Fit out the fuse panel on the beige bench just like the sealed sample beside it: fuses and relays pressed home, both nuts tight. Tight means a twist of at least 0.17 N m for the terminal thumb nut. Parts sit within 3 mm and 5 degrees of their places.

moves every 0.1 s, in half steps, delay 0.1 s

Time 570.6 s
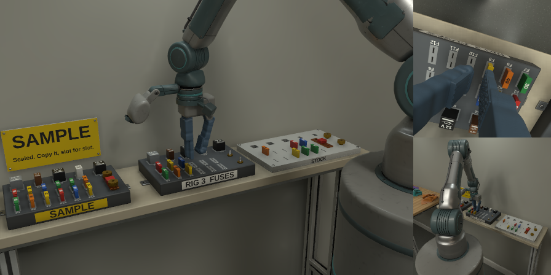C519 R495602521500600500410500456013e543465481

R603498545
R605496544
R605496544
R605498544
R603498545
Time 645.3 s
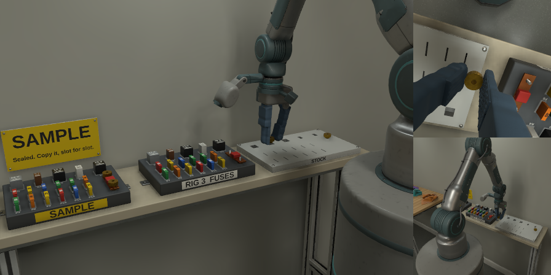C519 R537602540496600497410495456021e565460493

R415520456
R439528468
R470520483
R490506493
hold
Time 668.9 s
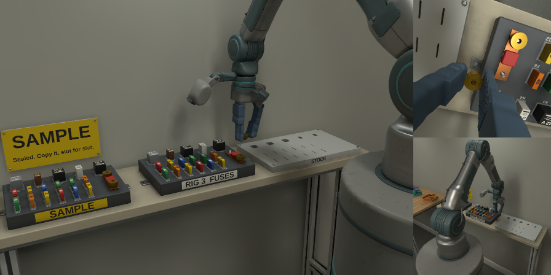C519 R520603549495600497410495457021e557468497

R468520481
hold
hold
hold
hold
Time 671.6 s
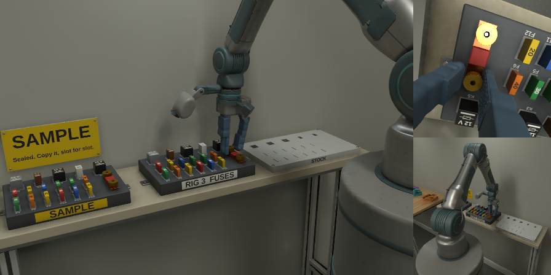C519 R515610545495600497410494457025e554471498

R501482494491500522500
R508484481493500518500
R519494468
R518498487
R513498520
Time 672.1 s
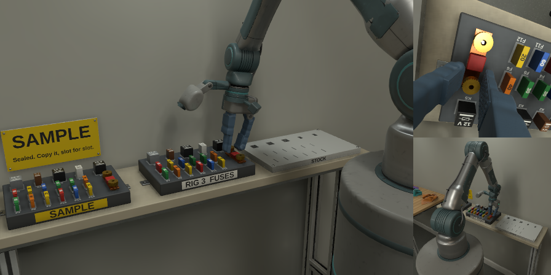C519 R517608541485599493411484457025e558468498

R494498549
R479498563
R475498546501502502500
R476498511
R491498464
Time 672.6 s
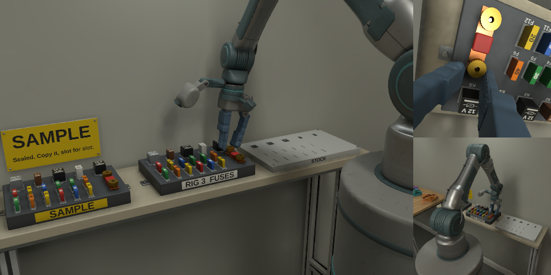C519 R512608550484598492411482457025e556472501

R507496440
R531498437
R534498455
R525498494
R514498532
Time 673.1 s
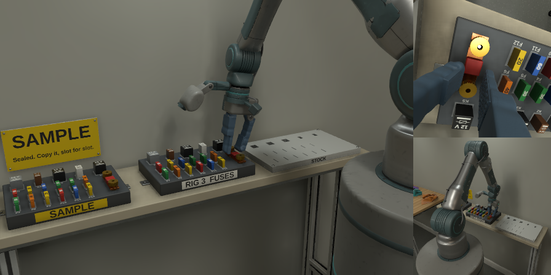C519 R517608540484598493412483457025e559467497

R492498556
R476498568
R473498548
R476498508
R491498464
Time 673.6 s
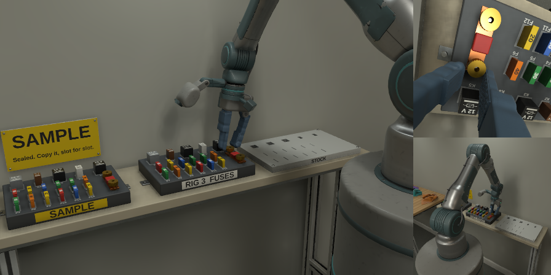C519 R512608550484598492411482457025e556472501

R510496440
R531498437
R534498455
R525498494
R514498532
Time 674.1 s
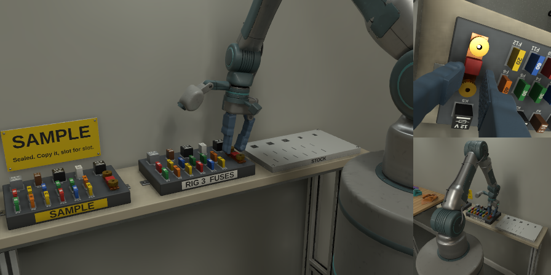C519 R517608540484598493412483457025e559467497

R492500556
R475500566
R472500546
R476498508
R493496463
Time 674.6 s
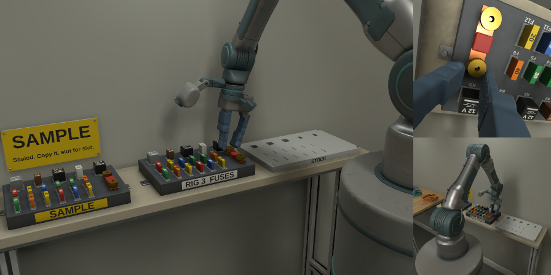C519 R512608550484598492411482457025e556473501

R510494440
R529498438
R534498455
R527498492
R514500529
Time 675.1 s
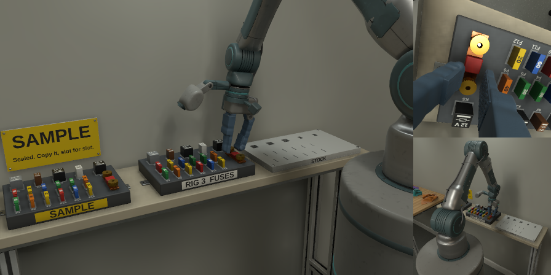C519 R517608540484599493411483457025e559467497

R492498556
R476498568
R472500546502502499500
R476498508
R490498463
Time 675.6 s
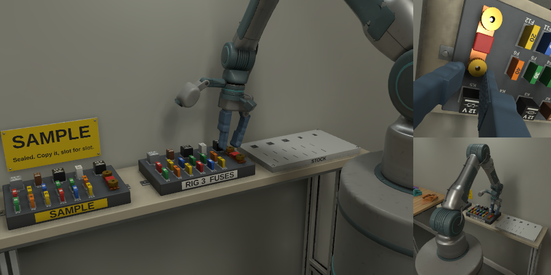C519 R512608550484598492411483457025e556473501

R509494441
R525498449
R528506471
R521508492
hold
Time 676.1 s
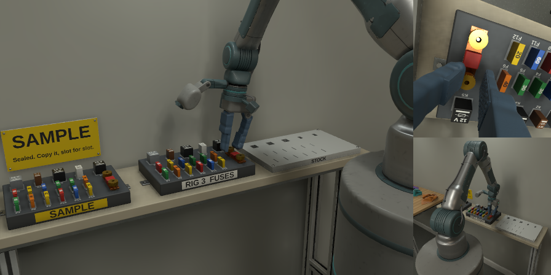C519 R516608542485599494411483457025e558468498

hold
hold
hold
hold
R509496508
R512496523
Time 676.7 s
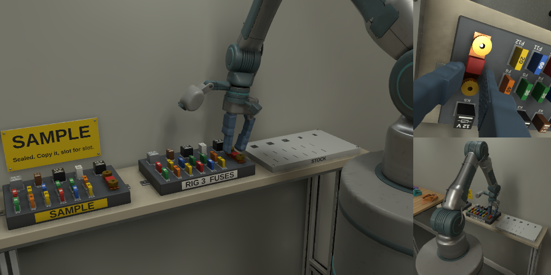C519 R516608542485599493411483457025e558468498

R499496543
R483496555
R473496545
R474496509
R490498463
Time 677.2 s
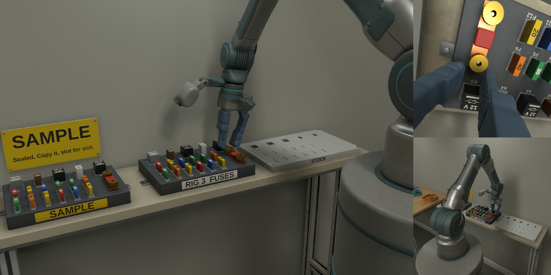C519 R511608550484598492411483457025e556472501

R509496438
R532498436
R537504453
R529504498
R515500534
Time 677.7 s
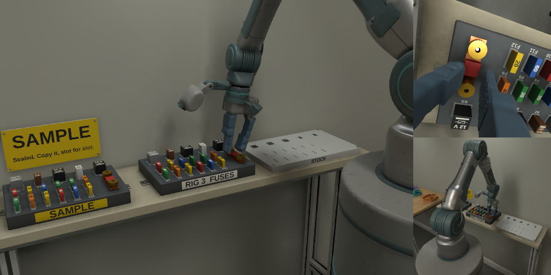C519 R517607540485599494411483457025e558467497

R492498556
R477498567
R471498544
R474498509
R490496463
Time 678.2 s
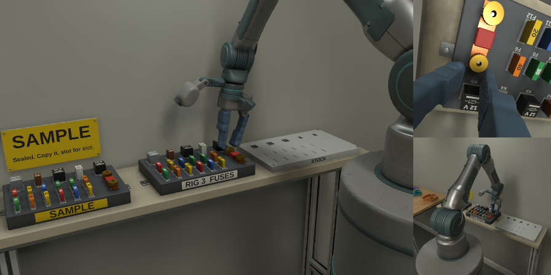C519 R511608550484598492411482457025e556473501

R510494440
R532498436
R537504455
R532504499
R515498536
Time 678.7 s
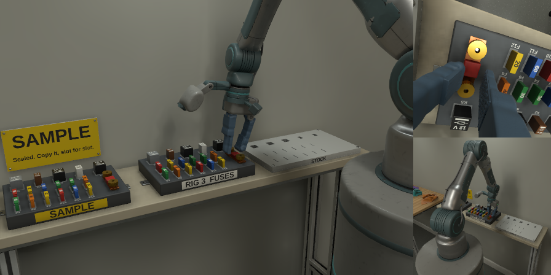C519 R517608540485599493411483457025e558467497

R492498556
R476498568
R472498543
R474496509
R490496463
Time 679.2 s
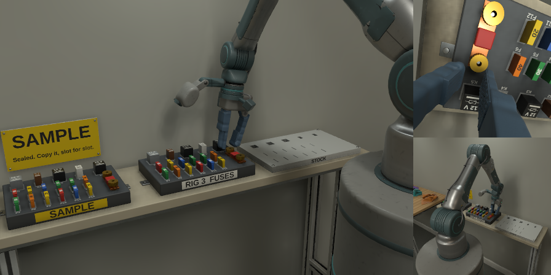C519 R511608550485598492411483457025e556472501

R509494438
R531498437
R535504456
R530502500
R516500535
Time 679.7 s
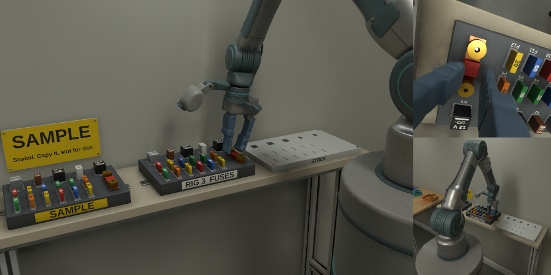C519 R517608540485599493411483457025e558467497

R492498556
R476498565
R472498543
R474496509
R488496464
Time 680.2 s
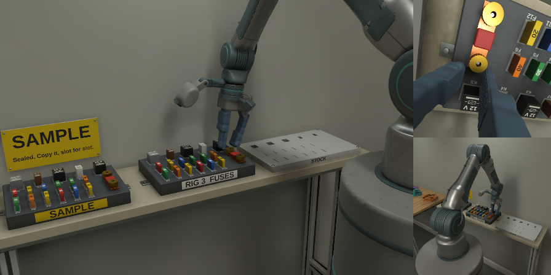C519 R511608549485599493411483457025e556472501

R509496441
R527498445
R530502467
R521502494
R508500501
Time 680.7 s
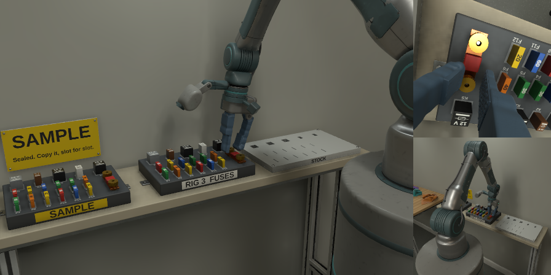C519 R516607542485599493411483457025e558468498

hold
hold
R500496500502488499500
R500498503502476499505
R498498504502468496500
